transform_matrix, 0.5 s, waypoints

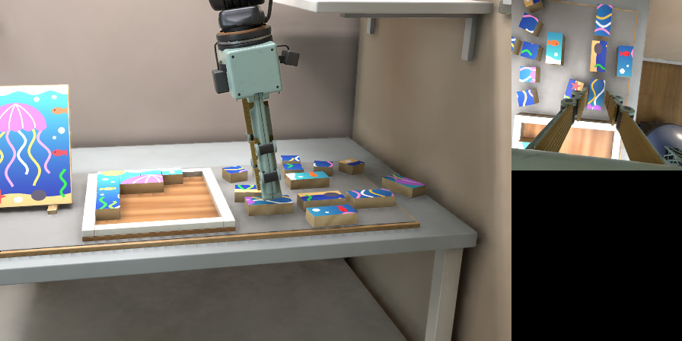R 710 -488 809, -1 -17 -98, -100 2 0, 44. Base. Camera -298 -250 1164, 93 -20 -31, -20 -98 2
matrix: -0.020 -1.000 -0.006 0.710 -0.985 0.021 -0.174 -0.488 0.174 0.002 -0.985 0.809; gripper: 0.044
base: 0.000 0.000 0.000

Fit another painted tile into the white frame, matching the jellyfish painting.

matrix: -0.013 -1.000 0.002 0.710 -0.984 0.012 -0.178 -0.494 0.178 -0.004 -0.984 0.799
